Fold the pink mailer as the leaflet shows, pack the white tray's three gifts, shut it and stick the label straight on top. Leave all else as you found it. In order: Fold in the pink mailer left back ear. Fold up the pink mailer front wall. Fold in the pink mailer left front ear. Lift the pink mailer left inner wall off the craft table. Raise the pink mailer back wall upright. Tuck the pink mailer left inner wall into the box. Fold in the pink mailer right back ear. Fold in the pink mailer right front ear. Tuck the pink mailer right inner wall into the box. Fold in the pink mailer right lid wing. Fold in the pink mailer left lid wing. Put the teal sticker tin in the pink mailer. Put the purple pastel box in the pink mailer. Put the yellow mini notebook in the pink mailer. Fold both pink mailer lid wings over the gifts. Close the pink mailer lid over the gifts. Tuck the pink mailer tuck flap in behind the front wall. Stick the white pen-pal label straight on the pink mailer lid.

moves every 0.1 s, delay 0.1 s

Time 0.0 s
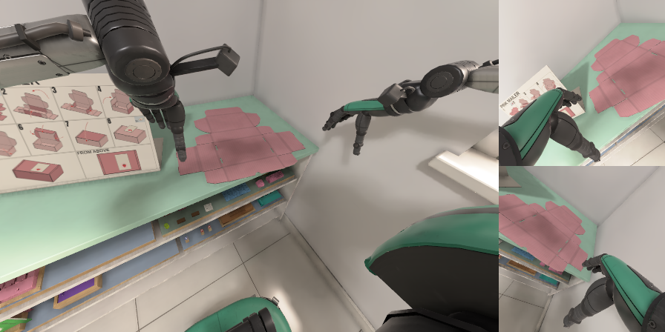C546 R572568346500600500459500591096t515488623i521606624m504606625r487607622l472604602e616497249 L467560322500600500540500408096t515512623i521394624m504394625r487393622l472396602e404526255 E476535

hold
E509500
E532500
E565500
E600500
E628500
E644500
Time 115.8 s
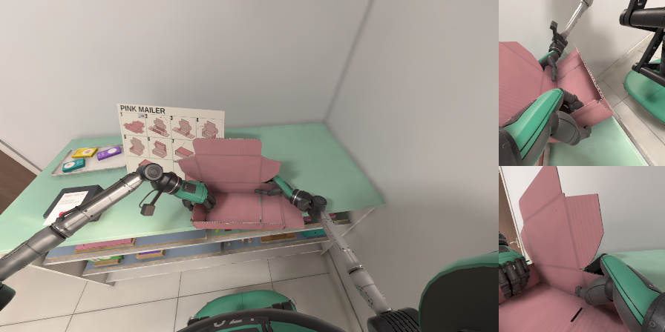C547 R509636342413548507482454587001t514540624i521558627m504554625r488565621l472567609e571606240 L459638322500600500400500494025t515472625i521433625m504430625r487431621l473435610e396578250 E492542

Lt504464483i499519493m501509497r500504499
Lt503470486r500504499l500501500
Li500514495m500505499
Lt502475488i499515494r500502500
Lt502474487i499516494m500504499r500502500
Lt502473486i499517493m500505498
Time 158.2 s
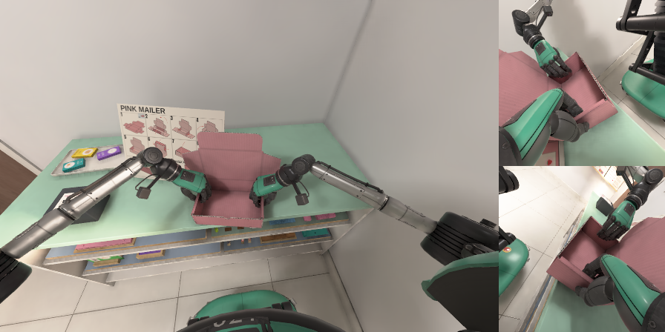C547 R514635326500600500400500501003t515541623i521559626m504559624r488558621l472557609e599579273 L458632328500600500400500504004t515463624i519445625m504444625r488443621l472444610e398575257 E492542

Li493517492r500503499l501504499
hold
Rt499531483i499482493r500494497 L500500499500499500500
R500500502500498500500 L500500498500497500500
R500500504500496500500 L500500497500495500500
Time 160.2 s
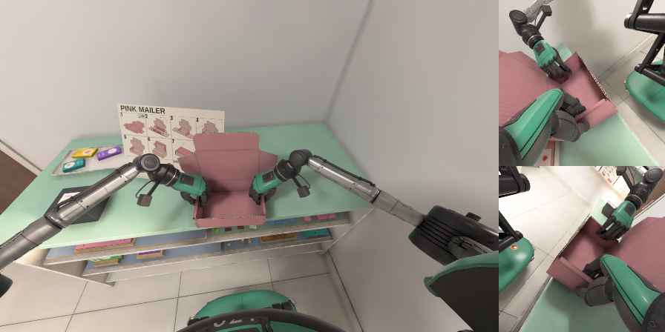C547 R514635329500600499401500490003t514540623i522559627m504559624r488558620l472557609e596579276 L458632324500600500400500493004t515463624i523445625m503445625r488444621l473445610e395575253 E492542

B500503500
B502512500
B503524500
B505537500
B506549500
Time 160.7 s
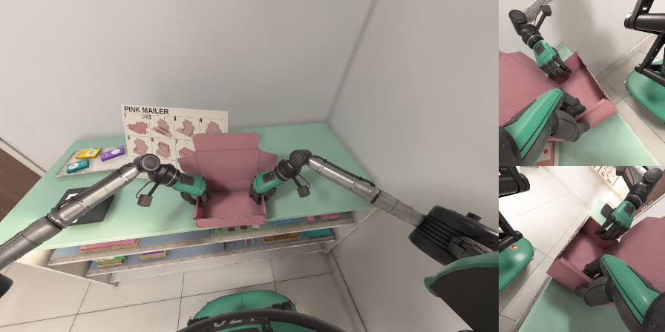C547 R513635329500600499400500490003t514540624i522558626m505558624r488558620l471557609e596579276 L458632324499600500400499493004t515463624i523445625m503444625r488444621l473445610e395575253 E492542

B508558500
B509563500
B509565500
B509565500
Ri499485494r501494497 B508561500
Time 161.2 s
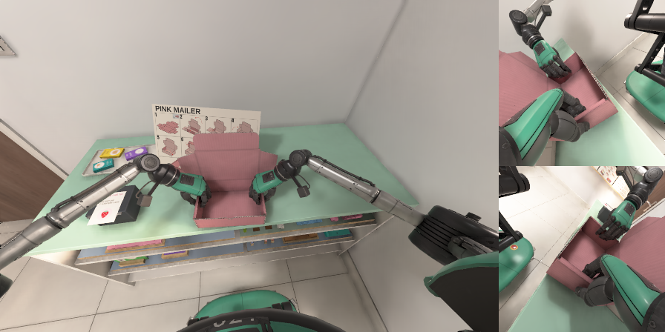C547 R514635329500600499401500490003t514540624i522558626m505558624r488558620l471557609e599579276 L459632324500600500400500493004t515463624i523445625m503444625r488444621l473445610e398575253 E492542

B508555500
B506545499
L502500500500498500500 B505534500
B503520500
hold
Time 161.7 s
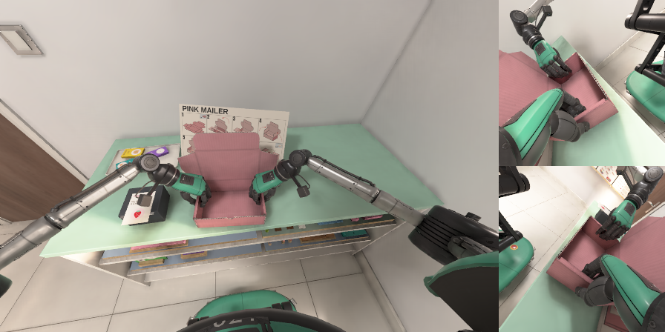C547 R514635329501600499401501490003t514540624i522558626m505558624r488558620l471557609e598579276 L459632324500600500400500492004t515463624i523445625m503444625r488444621l473445610e397575253 E492542

hold
Lm502511495l501504498
hold
hold
L499500500500500500500t505469485i497515493m500509495l501503499
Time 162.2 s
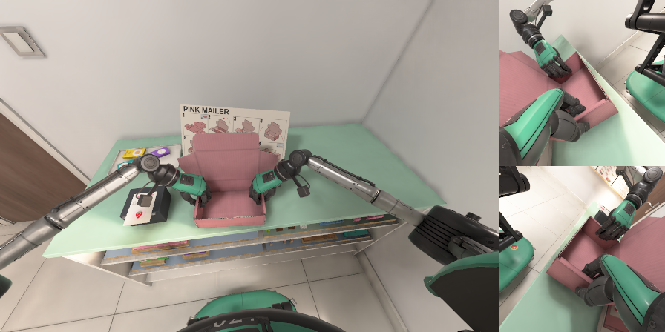C547 R513635329500600499401500490003t514540624i522558626m505558624r488558620l471557609e596579276 L459632324500600500400500492004t515463624i523445625m505444625r488444621l472445609e394575253 E492542

R500500500500500500500 L500499500500501500500t502486495i498506497m500504498r500502499l501501500
L500499500t500501500i501500500m500499500r500499500l500499500
Lt500501500i501499500
L499499500500500500500t500501500i501499500m500498500r500498500l500498500
L499495499t500501500i501498500m500498500r500497500l500497500
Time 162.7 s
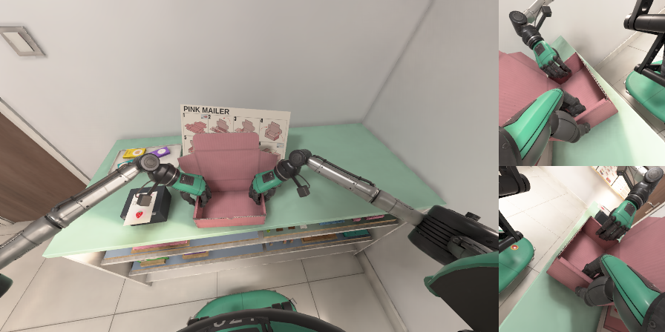C547 R513635329500600499401500490003t514540624i522558626m505558624r488558620l471557609e596579277 L458632324500600500400500493008t515466624i522443625m504443625r488443621l472443609e395575253 E492542

L500479500500501502500t500504500i501496500m500496500r500495500l500495500
L501464499501499503500t500509500i500490500m500490500r500491500l499490500
L507464495502492501500t500513500i499485500m500486500r500487500l500486500
L514475488504484496500t500515500i498483500m500486500r500488500l500487501
L522486483506478492500t500517500i499483500m500484500r500486501l499481500
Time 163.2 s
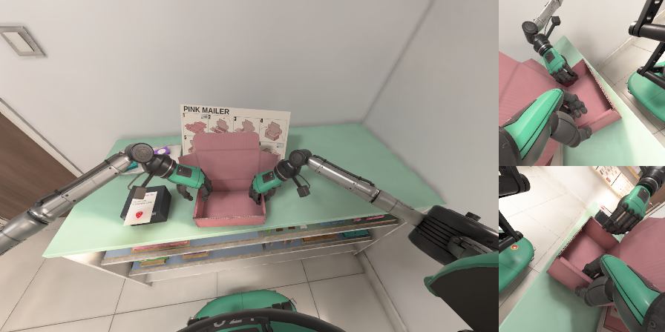C547 R514635329500600499401500490003t514540624i522559626m505558624r488558620l472557609e596579277 L460620323498600502401498487032t515477624i522429625m504430625r488430621l472429610e392571253 E492542

L525492480507474490500t500517500i499483500m500482500r500485501l500483499
L527495478508472489500t500514500i500487500m500485500r500485500l501487498
L528495478508472488500r500489499
L530495477508472488500l500496499
L530495478508472488500
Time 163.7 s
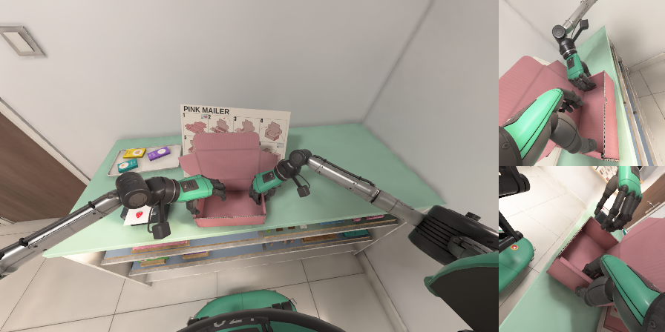C547 R514635329500600499401500490003t514540624i522558626m505558624r488558620l472557609e596579277 L473616313512598517418519446074t515498625i522409625m504408626r488409622l473409608e386572238 E492542

L530494478509472488500
Rt500531484i498486495l502497499 L529495479509472489500
L530498482508474490500
L533502487506477492500
L539510498503486495500
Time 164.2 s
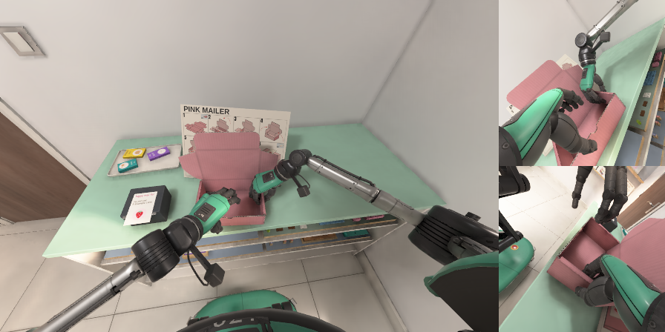C547 R514635329501600499401500490003t514540624i521559626m505558624r488557619l472556609e596579277 L489613304519591537456541420075t515498625i522408625m504408625r488408621l473408608e398590219 E492542

L545518508
L548522514
L546521513
L531514508
L514506503
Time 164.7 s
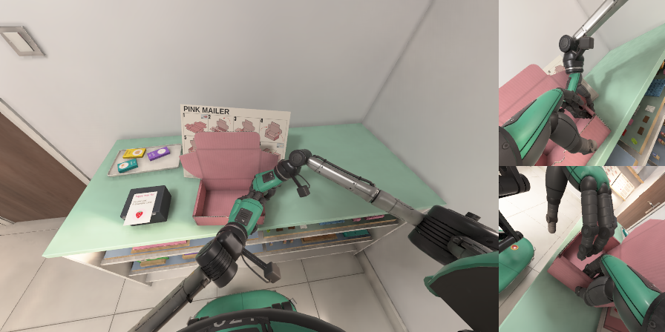C547 R513635329501600499401500490003t514540624i521559626m505558624r488557619l472556609e596579276 L510621308518590540464544418075t515498625i522408625m504408625r488408621l473408608e424604217 E492542

Ri499484494
hold
L499501500
hold
hold
L499501501
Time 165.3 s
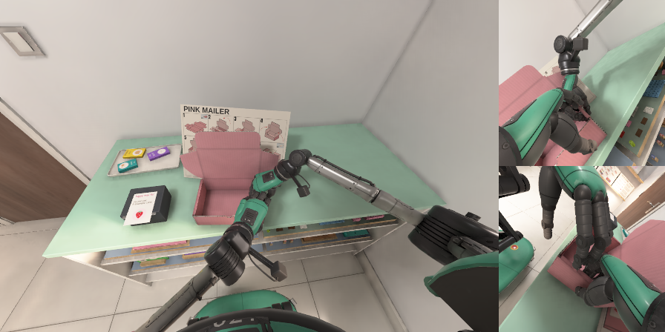C547 R514635329500600499401500490003t514540624i521559626m505558624r488557619l472555609e596579277 L512621308518590540464544418075t515498625i522408625m504408625r488408621l473408608e427605218 E492542

hold
hold
hold
L497506497500502500500
Rl500499500 L495513495500505500500
L496515495
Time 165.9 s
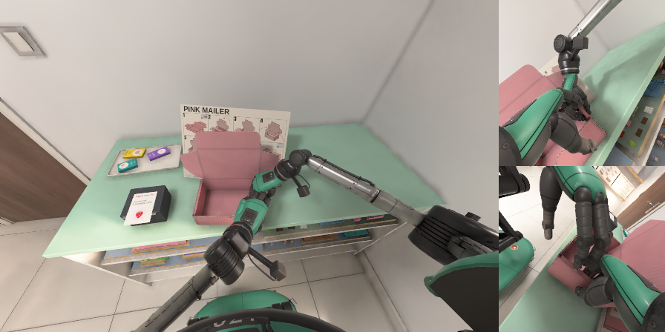C547 R514635329500600499401500490003t514540624i521559626m505558624r488557619l472555609e596579277 L511622308518590540463544418075t515498625i522408625m504408625r488408621l473408608e426605218 E492542

L498513498
Rl501498499 L500512499
L500512500
L500512500m500502501
hold
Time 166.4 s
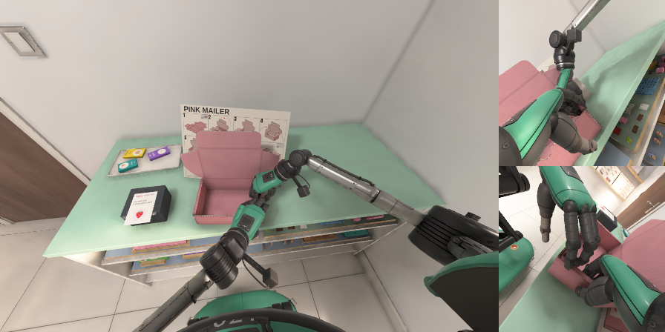C547 R514635329501600499401501490003t514540624i521559626m505558624r488557619l471555609e596579277 L511627307521589541461546420077t515498625i522408625m504405624r488408621l473408608e424604216 E492542

Lm500505502
hold
Lm500506502
Rt499517493i500492497m500494497r500498499l501499500 Lm500507502
Rt500499500i500499500m500499500r500499500l500499500 L499511501
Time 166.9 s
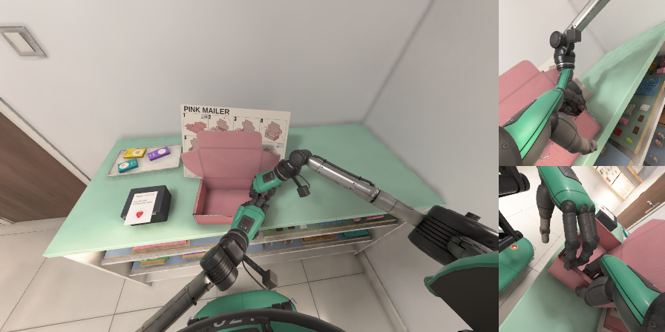C547 R514635329501600499401501490004t514540624i521559626m505558624r488557619l471555609e596579277 L511628308521588542461547421077t515498625i522408625m504405624r488408621l473408608e424604216 E492542

Ri500501500m500501500r500501500l500501500 L500512501m500508502
Rt500499500i500502500m500502500r500502500l500502500 L499513501
Rt500499500i500502500m500503500r500503500l500503500 L499514501496500502500m499509503
Rt500499500i500503500m500503500r500503500l500504500 L499514501
Rt500497500i500503500l500504500 L500514501i499500500m500510503
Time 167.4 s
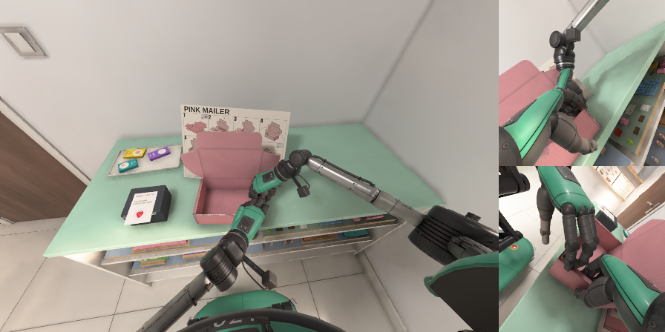C547 R514635329501600500401500490010t514536624i521562627m505561624r488560619l471558609e596579277 L511628308521588543461548422077t515498625i522408625m504405625r488408621l473408608e424604216 E492542

Rt500497499m500499500r501500500
Rt500499500m500498500r500498500 Lm500511502
Rt501498500i500500499r500499501l500504500 Lm500512502
Ri500499499m500501501r499501502l501504500 Lm500513502
Rt501498500m499502501r499503502 Lm500513501
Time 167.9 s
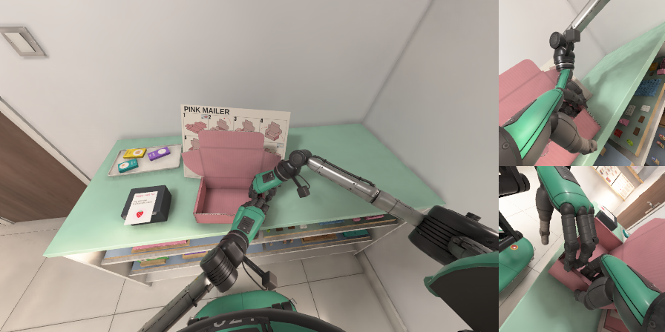C547 R514635329500600500401500490014t514533624i521564626m505560624r488560620l471563609e596579277 L511628308522587543461549422077t515498625i521408625m504405625r488408621l473408608e424604215 E492542

Ri500499500 Lm500514501
Li500501500
Rr500501500 Lm500514501
R500500502 Lm500515501
hold
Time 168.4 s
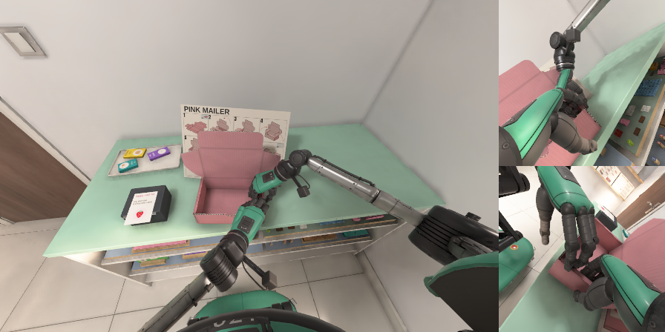C547 R514635329500600500401500490016t515532624i521563626m504562625r487563622l472565609e596579277 L511628308522587544461549422076t515498625i521408625m504406625r488408621l473408608e424604215 E492542

Lm500515501
R500501502 Lm500516501
hold
Lm500516501
L499512500t500502500i500497500m500514501r500497500l500496499
L498497500
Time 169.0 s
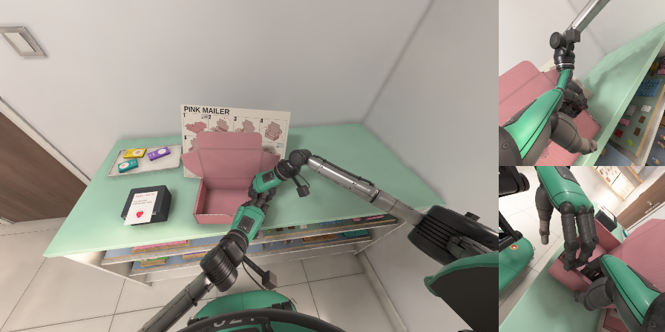C547 R513635330501600500401500490016t515532624i521563626m504562625r487563622l472565609e596579277 L511628308522587544461549422076t515498625i521409625m503406625r488408621l473408608e424604215 E492542

L495480500t500502500r500498500
L487468498e484495512
L475466495m501493500
L461475490m501488499
L453482490499502501500m500488499
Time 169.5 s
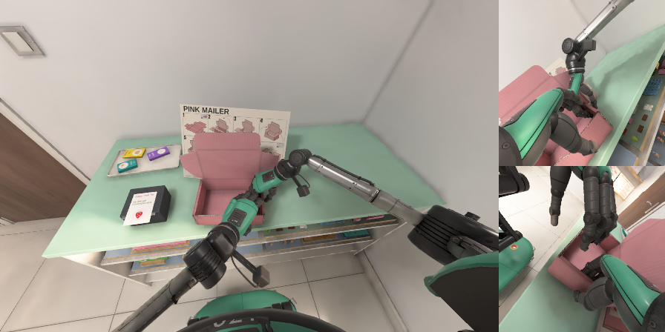C547 R513635329500600499401500490016t515532624i521563626m504562625r487563622l472565609e595579277 L503617306520590540460544420076t515501625i521406625m504414626r488405621l473404607e418602218 E492542

L455489497496506503500
L463493508493512506500
L473498520489518510500
L481501528487523513500
L485502532485525514500
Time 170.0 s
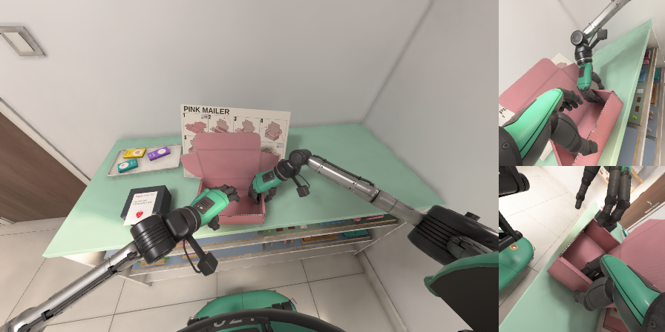C547 R513635329501600499401500490016t515532624i521563626m504562625r487563622l472565609e596579277 L485613308516595526441531425080t515501625i521406625m504406625r488405621l473404607e396588225 E492542

L486503533485526514500
L488508531486524512500
L491516528489520509500
L495533519493512505500
L498547509
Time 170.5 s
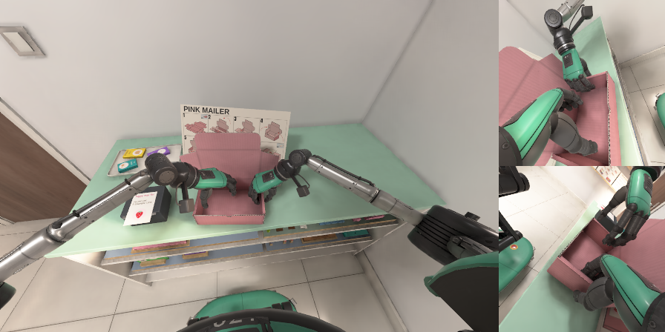C547 R513635329501600499401500490016t515532624i521563626m504562625r487563622l472565609e595579277 L478619322501600501413501451080t515501625i521406625m504406625r488405621l473404607e396577251 E492542

L500551502
L500544500
L501533499
L500522500
L501511500
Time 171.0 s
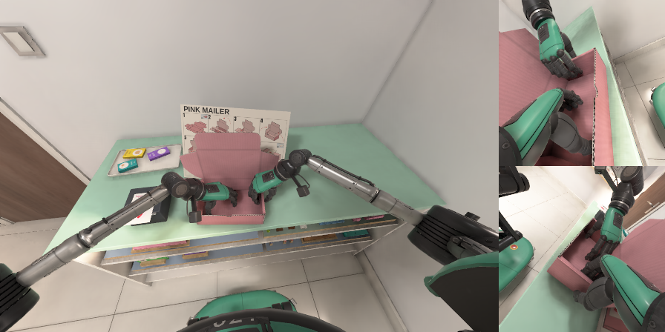C547 R513635329500600499401500490016t515532624i521563626m504562625r487563622l472565609e595579277 L478640323500600500412500452080t515501625i521406625m504406625r488405621l473404607e401583251 E492542

hold
hold
L499506499499500501500m500497501
R500500501 Lt500499500
hold
R500499501500501500500t500494500i500506499m500506500r500506500l500506500 Lm500496502
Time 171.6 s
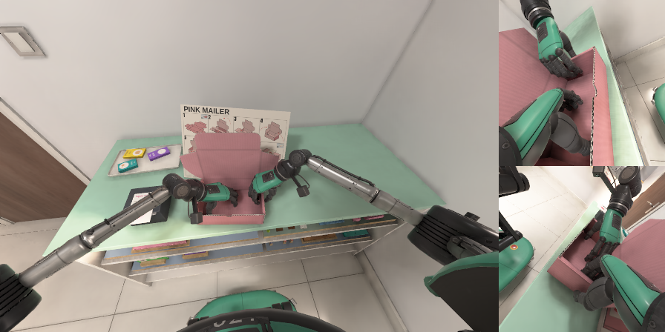C547 R513635330500600499401500490016t515532624i521563626m504562625r487563622l472565609e595579277 L479640324501600501412501453080t515501624i521406625m504407624r488405621l473404607e401584251 E492542

R499499501500504500500t500488500i500511499m500512500r500510500l500512500
R498499500500506500500t500484500i500515500m500515500r500511500l500515500
R497499500500507500500m500511500r500512500 Lt500498500m499495501
R498488499500505499500r500508500 L499507499m499495501
R500470496501503497500l501502500
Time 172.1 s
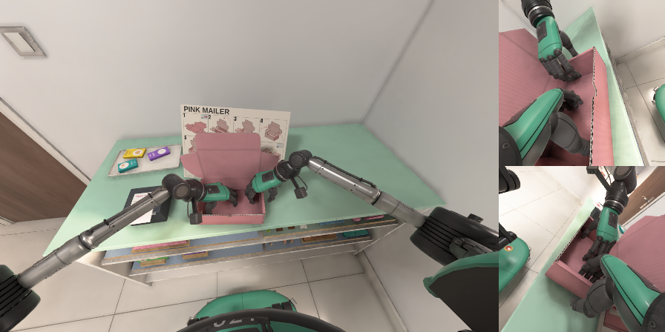C547 R513635329501600500400501498047t515516624i521578625m504578625r487578622l472580609e596579276 L478640324501600501412501453080t515501624i521406625m504407625r488405621l473404607e401584251 E492542

R503459495499506498500 Lm499494501
R505463496495514502500
R507473499490524507500
R508482501487532511500 Lm499494501
R509486503486536513500
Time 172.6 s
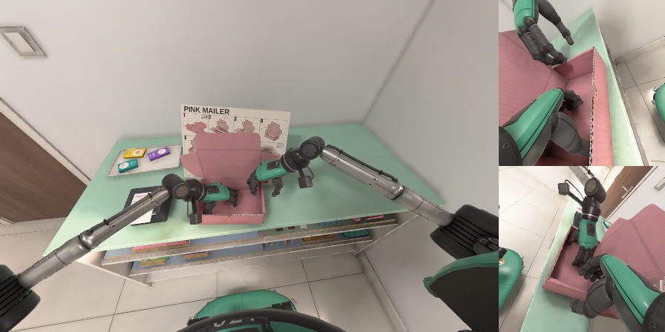C547 R514618327496600492403498522049t515514624i521579625m504579625r487580622l473582609e602575275 L478640324501600501412501453080t515501624i521406625m504407625r488405621l473404607e401584251 E492542

R509488502486538514500 Lm499493501
R510488502486538514500
R510488501486538514500
R509489501486538514500
R509489501486538514500
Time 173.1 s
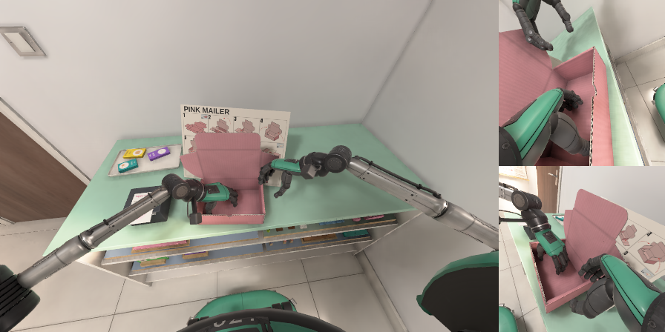C547 R518611328463591482439490578049t515514624i521579625m504579625r487580622l473582609e613570263 L478640324501600501412501453080t515501624i521406625m504407625r488405621l473404607e401584251 E492542

R509489500486538514500 Lt499499501m498492502
R508488499486539514500
R507489500485538514500
R507489502483537513500 Lm499491501
R505489506479533512500 Lt500501500i500501500m499495500
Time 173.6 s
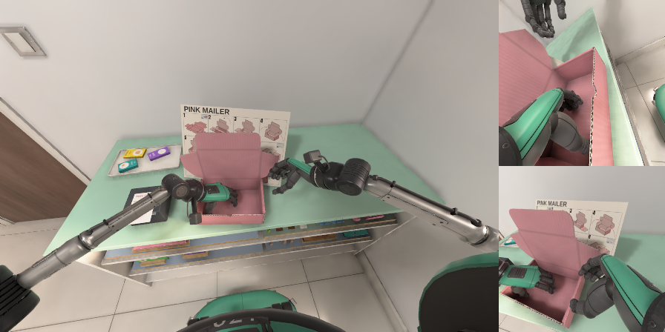C547 R521604328435576496501505600049t515514624i521579625m504579625r487580622l473582609e619567252 L478640324501600502412502453079t515500625i521406625m504407626r488405621l473404607e401584251 E492542

R502489510473529511500 Lt500497500i500503500m500499499
R500490514468525511500 Lt500492501i500505501m500501500
R498490516465522510500 Lt501489501i500505501m500502500
R497490516464521511500 Lt500491501i500503501m500501501
R497489515464521511500 Lt500494500i500502500
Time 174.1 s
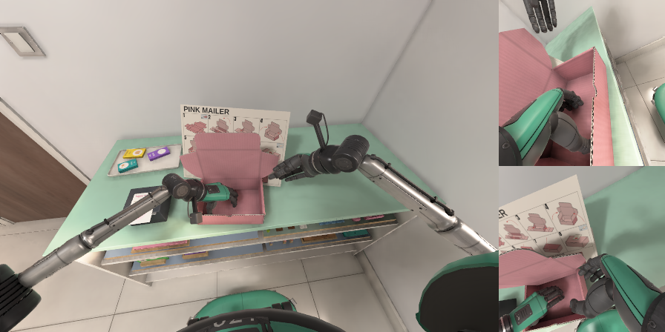C547 R521598333420560496538555574049t515514624i521579625m504579625r487580622l473582609e610578256 L478640324500600501412501453077t515499625i521408626m504407625r488405621l473404607e401584251 E492542

R498489515464520511500
R498489515464520511500 L499507499
R497490515464520511500 Lt500496500i500501500
R497490514464521511500 Lt500497500i500499500m500499500
R497489514465520511500e483496522 Lt500498500
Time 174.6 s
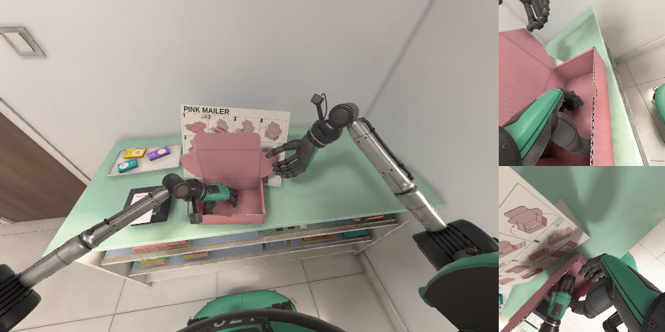C547 R520592340408540496539591511049t515514624i521579625m504579625r487580622l473582609e597582272 L478640324501600501412501453076t515499625i521409626m504408625r488405621l473404607e401584251 E492542

R497489514465520511500e489491520
R498489514465521511500e496487518 Lt500499500i500499500
R498490514464521511500e495490514
R499492511472517509500e497493509 Lt500500501
R498495506485509505500e498496504
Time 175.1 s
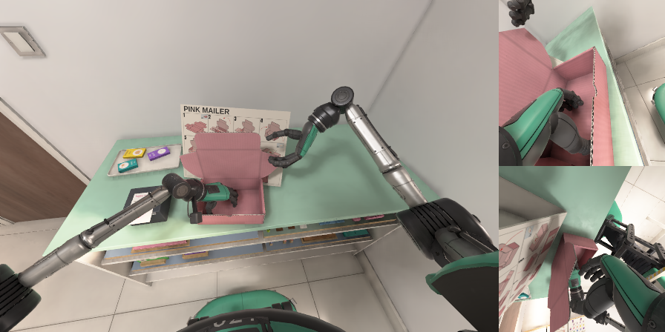C547 R518586347403524511514582444049t515514624i521579625m504579625r487580622l473582609e591579281 L478640324501600501412501453076t515499624i521408626m504407625r488405621l473404607e401584251 E492542

Li500498500m500499501
Lt500501500
Lt500498500i500499500
R500501501 Lt500494500i500502500m500500501
Lt500492500i500504500m500501500
R490501503501499500500 Lt500493500i500503500
R473501505502499500500 Lt500495500i500501500m499500500
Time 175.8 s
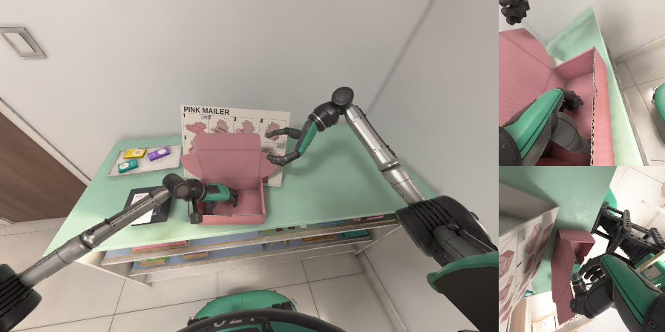C547 R518586348404522514509578438049t515514624i521579625m504579625r487580622l473582609e591578282 L478640324500600501412501453076t515499625i521408626m505407625r488405621l473404607e401584251 E492542

R465501505507499500500 Lt500497500
R471502502515499501500 Lt500499500i500499500m500499501
R485503497522499501500
R496504494526499501500 Lt500500501
R500504492528498501500
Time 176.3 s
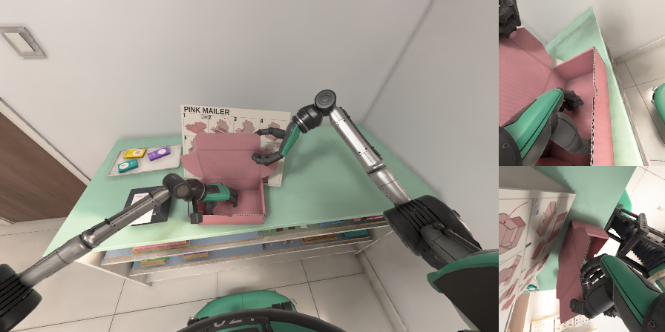C547 R506586349403519516510588454049t515514624i521579625m504579625r487580622l473582609e588580282 L479640324501600501412501453076t515498625i521408626m504407625r488405621l473404607e402584251 E492542

R500505491529497501500 Lt500501500i500499500
R500506490529496500500i500501500
R500507490529496500500 Lt500499499
R500508491528495500500
R500510492528495499500t496503500 Lt501500500
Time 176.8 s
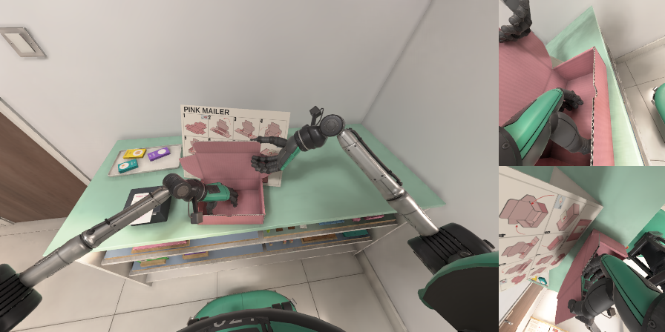C547 R506588344402509517510600502051t518512624i519578625m504579625r487580622l473582609e596585269 L478640324500600501412501452077t515499625i521407626m504408625r488405621l473404607e401584251 E492542

R500512494527495498500t495504500i502504500
R500514495525495498500t494505500i503505500 Lt500501500
R500515496523495498500
R500516497521496498500t493505500i503506500
R500518498516497499500t492504500i502507500
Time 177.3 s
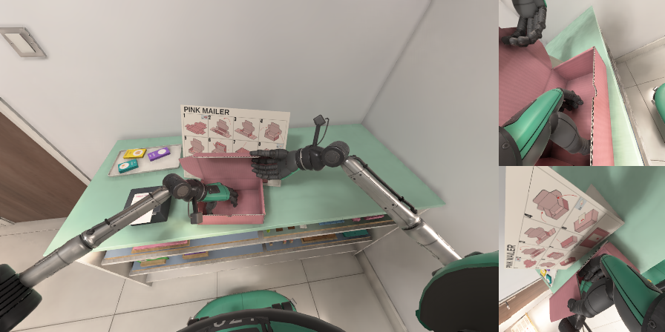C547 R506592340401505512510589545049t519514624i521576625m504579625r487580622l473582609e601587257 L478640324500600501412501452077t515499624i521407626m504407625r488405621l473404607e401584252 E492542

R500518500511498499500t491503500i502508501
R500518502t491502499
R500517503t492503499i501507500
R500517504499500500500t493503499
R501516504497500500500
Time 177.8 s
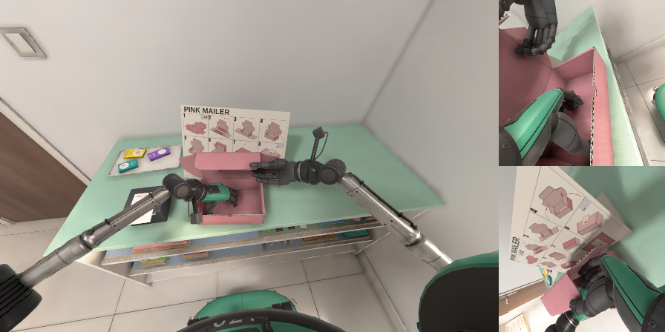C547 R506599338401505510510580560051t514514625i522580626m504579625r487580622l473582609e602589252 L478640324500600501412501452077t515499624i521407626m504407625r488405621l473404607e401584251 E492542

R501513504496500500500
Rt497504499i500502500
Rt498504499
Rt499505499i500501500
R500503502t501504500r500498500l500498500
R503501502499500500500t503507500i499498500m500499500r500495500l500495500
